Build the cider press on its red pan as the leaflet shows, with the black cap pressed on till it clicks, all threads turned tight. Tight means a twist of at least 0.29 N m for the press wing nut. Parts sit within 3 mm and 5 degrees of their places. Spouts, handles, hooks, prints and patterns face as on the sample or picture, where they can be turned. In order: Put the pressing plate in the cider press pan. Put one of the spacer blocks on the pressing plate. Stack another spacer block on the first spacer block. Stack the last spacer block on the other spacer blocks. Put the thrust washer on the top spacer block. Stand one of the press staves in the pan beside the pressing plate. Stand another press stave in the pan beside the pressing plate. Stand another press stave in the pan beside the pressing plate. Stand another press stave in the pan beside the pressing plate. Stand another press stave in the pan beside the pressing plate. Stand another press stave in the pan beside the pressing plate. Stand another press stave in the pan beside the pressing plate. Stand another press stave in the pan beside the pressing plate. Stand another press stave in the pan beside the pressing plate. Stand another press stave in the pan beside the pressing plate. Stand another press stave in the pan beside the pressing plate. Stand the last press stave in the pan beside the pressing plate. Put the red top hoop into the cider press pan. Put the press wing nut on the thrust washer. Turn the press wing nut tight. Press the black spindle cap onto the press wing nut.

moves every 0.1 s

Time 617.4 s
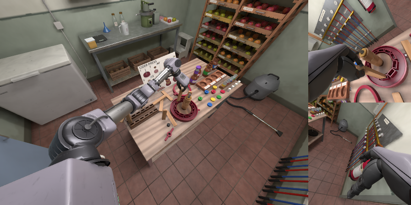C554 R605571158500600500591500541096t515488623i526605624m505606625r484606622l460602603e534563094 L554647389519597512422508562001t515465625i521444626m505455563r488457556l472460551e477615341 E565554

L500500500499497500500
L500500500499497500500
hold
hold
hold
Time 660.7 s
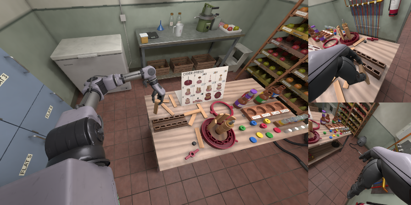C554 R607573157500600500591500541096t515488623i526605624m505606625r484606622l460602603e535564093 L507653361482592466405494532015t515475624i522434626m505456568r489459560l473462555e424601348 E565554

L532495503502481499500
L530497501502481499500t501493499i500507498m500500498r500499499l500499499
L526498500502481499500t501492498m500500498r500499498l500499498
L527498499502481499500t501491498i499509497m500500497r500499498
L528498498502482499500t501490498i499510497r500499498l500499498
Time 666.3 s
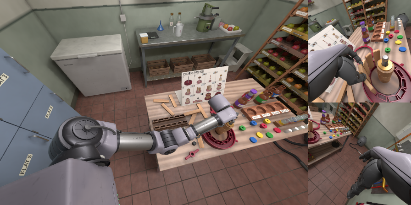C554 R607573157500600500591500541096t515488623i526605624m505606625r484606622l460602603e535564093 L607649333521596482438498421015t515475624i522435625m505456566r488458559l473461554e514627284 E565554

L500497500
hold
hold
hold
L500501500
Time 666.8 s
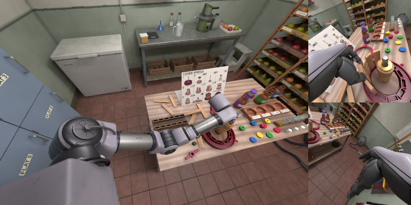C554 R607573157500600500591500541096t515488623i526605624m505606625r484606622l460602603e535564093 L607648333521596482438499422015t515475624i522434625m505456566r488458559l473461554e515627284 E565554

L500502501
L499502502
L498502503
L499503503501501501500
L499505502
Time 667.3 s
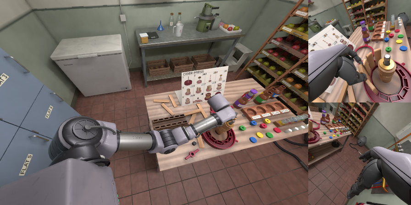C554 R607573157500600500591500541096t515488623i526605624m505606625r484606622l460602603e535564093 L607650334520597483437499422015t515475624i522434625m505456566r488458559l473461554e514627285 E565554

L500505500500500500500
L500506499
L501505498501500500500
L501505498
L500506498502500500500
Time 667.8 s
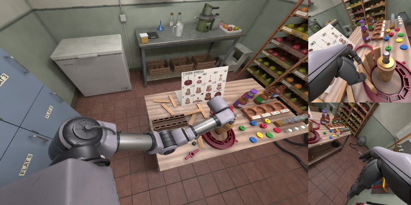C554 R607573157500600500591500541096t515488623i526605624m505606625r484606622l460602603e535564093 L607653333520597484437499422015t515475624i522434625m505456566r488458559l473461554e514628284 E565554

L500506500
L500505500
L499505501
L499506501
L499506501
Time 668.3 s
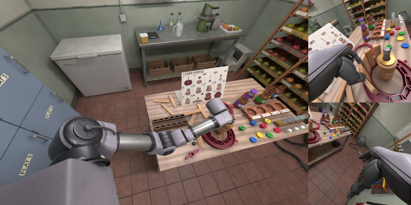C554 R607573157500600500591500541096t515488623i526605624m505606625r484606622l460602603e535564093 L607656333520597485438500422015t515475624i522434625m505456566r488458559l473461554e513629283 E565554

L499505501t500495499
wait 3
Lt500498500i500502500
Lt501500500i500501500
Lt500501500i500499500
Lt500501500
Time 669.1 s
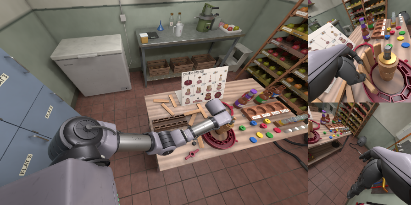C554 R607573157500600500591500541096t515488623i526605624m505606625r484606622l460602603e535564093 L606657334520597485438500422016t515475624i522433626m505456566r488458559l473461554e512630283 E565554

Lt500502500i500499500
Li500499500
Lt500507500i501494500
Lt500509500i501491500m500501504r500501503l500501503
L500501500t500511500i501490500m500500505r500501505l500501504
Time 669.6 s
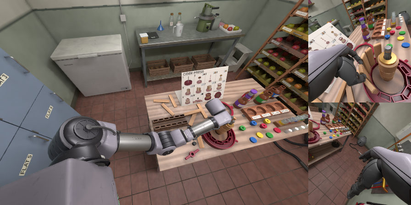C554 R607573157500600500591500541096t515488623i526605624m505606625r484606622l460602603e535564093 L606657334520597485438500422018t515477623i522431625m505457569r489459561l473462555e512630283 E565554

Lt500511500i501490500m500500506r500501505l500501504
Lt500512501i501489501r500501504l500501503
Lt499513501i501488501
Lt499514501i501487501m500500501l500500501
Lt499514501i501486501m500500501
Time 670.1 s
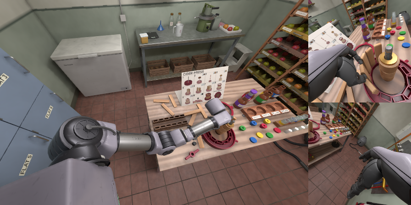C554 R607573157500600500591500541096t515488623i526605624m505606625r484606622l460602603e535564093 L606657334520597485438500422020t516479623i523430625m505456574r489460566l473463559e512630284 E565554

L501495498t499515501i501485501
L500484498501502501500t499516501i502484501
L497476499503506500500i501485501
L490473501506512499500t500515501
L476481507509516500500t501501500i500503500
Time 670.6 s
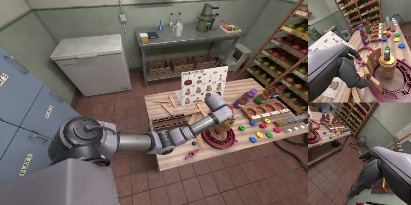C554 R607573157500600500591500541096t515488623i526605624m505606625r484606622l460602603e535564093 L602647335518598489428506430044t514494625i524414626m505456574r489460566l473462559e512630284 E565554

L464490513510517500500t500491500i499510500
L457496515509517499500t500489500i499510500
L455500515509517500500
L456501515509517500500
L454502515509517500500t501498500
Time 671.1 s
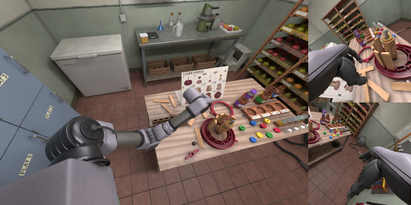C554 R607573157500600500591500541096t515488623i526605624m505606625r484606622l460602603e535564093 L579646343517598502411517459028t515483625i523424626m505456574r489460566l473462559e494642292 E565554

L455502515508517499500
L458501515508517497500
L461501514508517496500
L461502514507517496500
L461502514506517495500
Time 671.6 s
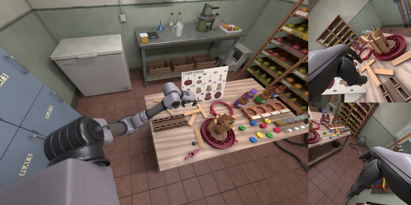C554 R607572157500600500591500541096t515488623i526605624m505606625r484606622l460602603e535564093 L557646351525596511404526492027t515482625i523425626m505456574r489460566l473462559e462646312 E565554

L460502514507517495500
L460502514507516496500
L461502515506515496500
L467502513504514496500
L482501507503510497500
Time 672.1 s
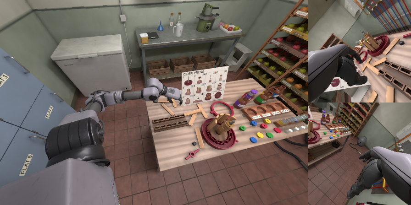C554 R607573157500600500591500541096t515488623i526605624m505606625r484606622l460602603e535564093 L538647358535593513408532523027t515482625i523425626m505456574r489460566l473462559e422618338 E565554

L494500503502505498500
hold
hold
hold
hold
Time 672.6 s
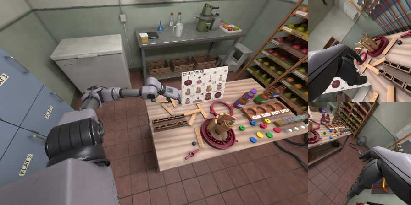C554 R607573157500600500591500541096t515488623i526605624m505606625r484606622l460602603e535564093 L538647358537592514409533526027t515482625i523425626m505456574r489460566l473462559e419611341 E565554

hold
hold
B501500499
B506501491
B518503475
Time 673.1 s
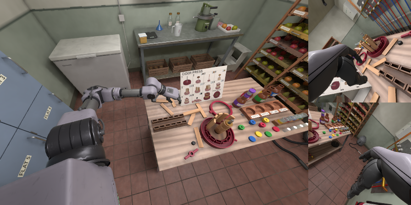C554 R605572156500600500592500540096t515488623i526605624m505606625r484606622l460602603e533563093 L538647358537592513409533527027t515482625i523425626m505456574r489460566l473462559e417611341 E565554

B531505457
B540505445
B542505441
B539505446
B532505455
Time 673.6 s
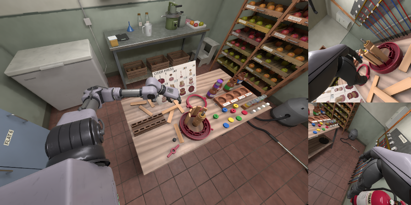C554 R609571155500600500592499540096t515488623i526605624m505606625r484606622l460602603e537563092 L543645358537592513409533527027t515482625i523425626m505456574r489460566l473462559e420610340 E565554

B519503473
hold
hold
hold
hold
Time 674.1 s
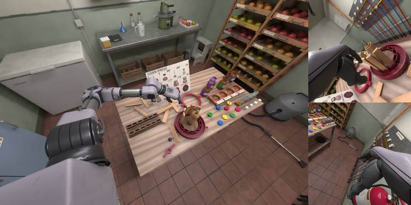C554 R607569156500600500591500541096t515488623i526605624m505606625r484606622l460602603e536561092 L538644357537592514409533526027t515482625i523425626m505456574r489460566l473462559e420608339 E565554

hold
L496506502501503500500
L491512504502507501500
L485519506504511501500
L481524507505514502500
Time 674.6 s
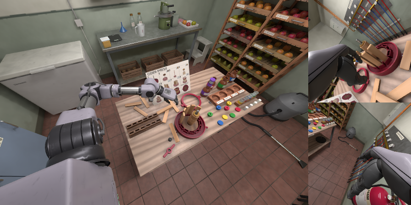C554 R607569156500600500591500541096t515488623i526605624m505606625r484606622l460602603e536561092 L533650359537592513413530538027t515482625i523425626m505456574r489460566l473462559e418603341 E565554

L478527507505515502500
L478526506505516502500
L474529505505516501500
L471532504505516500500
L468534504505515500500
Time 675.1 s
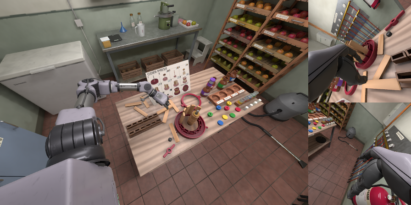C554 R607569156500600500591500541096t515488623i526605624m505606625r484606622l460602603e536561092 L520666362539591511427524564027t515482625i523425626m505456574r489460566l473462559e416597343 E565554

L469535502505515501500
L475537502505514501500
L483537501504513500500
L492529499503509500500
L497519499
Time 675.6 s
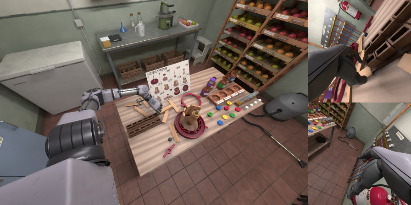C554 R607569156500600500591500541096t515488623i526605624m505606625r484606622l460602603e536560092 L510684362542590509443519580027t515482625i523425626m505456574r489460566l473462559e417610337 E565554

L500509500501501501500
L500503500500501501500
L500500501
hold
hold
hold
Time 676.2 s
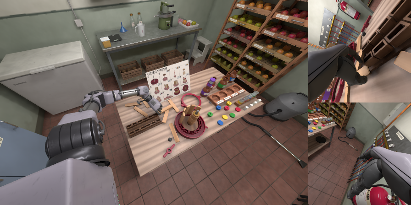C554 R607569156500600500591500541096t515488623i526605624m505606625r484606622l460602603e536561092 L510685362541591508443518580027t515482625i523425626m505456574r489460566l473462559e419613336 E565554

L500505500
L500510500499500499500
L501511499
L500509499
L500505499
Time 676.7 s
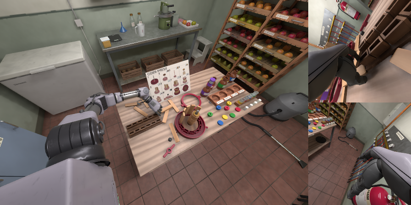C554 R607569156500600500591500541096t515488623i526605624m505606625r484606622l460602603e536561092 L510689362542590508443519580026t515482625i523425626m505456574r489460566l473462559e421617334 E565554

hold
Lt500501500
L500502499499500500500
Lt501501500
L501502500t501498500i500502500
Lt501495500i499506500
L500501500
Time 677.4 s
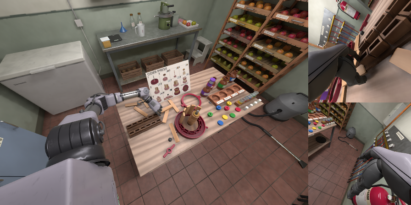C554 R607569156500600500591500541096t515488623i526605624m505606625r484606622l460602603e536561092 L510690362542591508443519580024t514480624i523427626m505456574r489460566l473462559e421618334 E565554

L500500499t501495500i500506500
Lt501495500i500506500
Lt501496500i500506500
Lt500499500
Lt501496499i500505498m500500499r500500499l500500499
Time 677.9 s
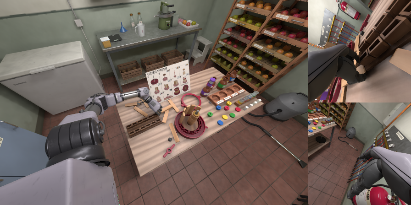C554 R607569156500600500591500541096t515488623i526605624m505606625r484606622l460602603e536560092 L510689362542591507443520580016t515476625i522434626m505456574r489460566l473462559e421617334 E565554

Lm500500497r500499498l500500498
Lt501493499i500505499r500500497
L500498500t500494499m500500497r500500497l500500498
L501488500501500501500
L502476501503500501500
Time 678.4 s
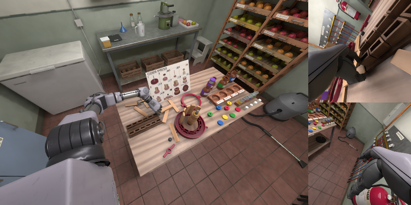C554 R607569156500600500591500541096t515488623i526605624m505606625r484606622l460602603e536560092 L510687362541591508443519580015t514475624i522434626m505456570r489460562l473462557e420616335 E565554

L505465503504500502500
L509459504504500502500
L515458506505500502500
L520459509505500502500t502495499i500506498m500500499r500499499l500499499
L524462512503500502500
